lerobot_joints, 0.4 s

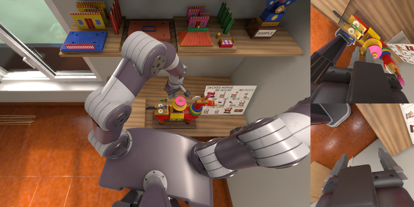R joints 57 24 45 107 10 3 -135, 217 -425 321, 2 -1 -100, 93 -36 2, 94. L joints -33 24 23 96 -1 36 73, 393 -27 446, 1 0 -100, 64 -77 0, 19. Torso joints 979. Base. Camera 4 8 1075, 45 8 -89, 17 -99 0
{"right_j1.pos": 56.7, "right_j2.pos": 23.8, "right_j3.pos": 44.8, "right_j4.pos": 107.4, "right_j5.pos": 9.8, "right_j6.pos": 3.0, "right_j7.pos": -135.4, "right_grip.pos": 100, "left_j1.pos": -33.0, "left_j2.pos": 24.3, "left_j3.pos": 23.4, "left_j4.pos": 96.0, "left_j5.pos": -0.5, "left_j6.pos": 36.0, "left_j7.pos": 73.4, "left_grip.pos": 20, "t1.pos": 978.6, "forward.pos": 0.0, "left.pos": 0.0, "turn_left.pos": 0.0}

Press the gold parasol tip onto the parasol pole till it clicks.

{"right_j1.pos": 56.6, "right_j2.pos": 23.6, "right_j3.pos": 45.0, "right_j4.pos": 107.4, "right_j5.pos": 9.9, "right_j6.pos": 3.0, "right_j7.pos": -135.5, "right_grip.pos": 100, "left_j1.pos": -38.8, "left_j2.pos": 31.9, "left_j3.pos": 19.4, "left_j4.pos": 85.7, "left_j5.pos": 0.1, "left_j6.pos": 42.4, "left_j7.pos": 78.6, "left_grip.pos": 0, "t1.pos": 978.6, "forward.pos": 0.0, "left.pos": 0.0, "turn_left.pos": 0.0}
